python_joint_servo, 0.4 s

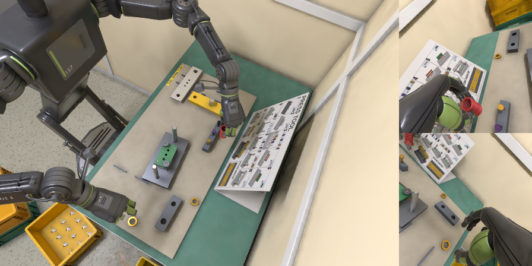R joints 107 76 -111 114 73 -52 32, 479 -331 182, 0 0 -100, 98 20 0, 48, tips 15 15 124, 24 79 126, 6 79 125, -10 40 66, -21 39 59. L joints 91 24 -96 61 100 -49 -11, 650 83 169, 0 0 -100, -70 71 0, 23, tips 15 -27 124, 24 -66 125, 6 -63 125, -10 -41 59, -21 -41 53. Torso joints 479. Base. Camera 719 -380 972, -16 44 -88, 89 46 7
right.servo_j([1.867, 1.334, -1.935, 1.985, 1.279, -0.901, 0.559])
right.gripper.move(0.048)
right.move_thumb(0.015, 0.015, 0.124)
right.move_index(0.024, 0.079, 0.126)
right.move_middle(0.006, 0.079, 0.125)
right.move_ring(-0.010, 0.040, 0.066)
right.move_little(-0.021, 0.039, 0.059)
left.servo_j([1.587, 0.415, -1.681, 1.064, 1.748, -0.850, -0.191])
left.gripper.move(0.023)
left.move_thumb(0.015, -0.027, 0.124)
left.move_index(0.024, -0.066, 0.125)
left.move_middle(0.006, -0.063, 0.125)
left.move_ring(-0.010, -0.041, 0.059)
left.move_little(-0.021, -0.041, 0.053)
torso.move(0.479)
base.move(0.000, 0.000, 0.000)

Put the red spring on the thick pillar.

left.servo_j([1.725, 0.503, -1.754, 1.411, 1.644, -0.846, 0.132])
left.gripper.move(0.008)
left.move_thumb(0.015, -0.035, 0.122)
left.move_index(0.023, -0.062, 0.124)
left.move_middle(0.006, -0.059, 0.123)
left.move_ring(-0.010, -0.043, 0.056)
left.move_little(-0.021, -0.042, 0.052)
